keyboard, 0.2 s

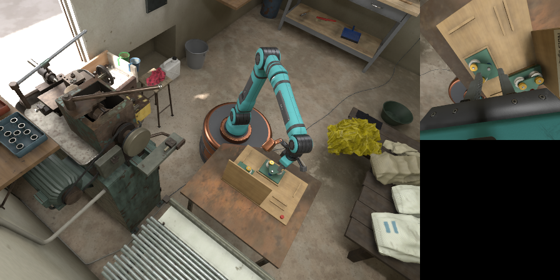R 520 1100 615, 0 100 1, -76 1 -65, 35. Base. Camera 2077, 10 82 56, 99 -13 0

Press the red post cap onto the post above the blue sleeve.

> d5 f1 s49 q7
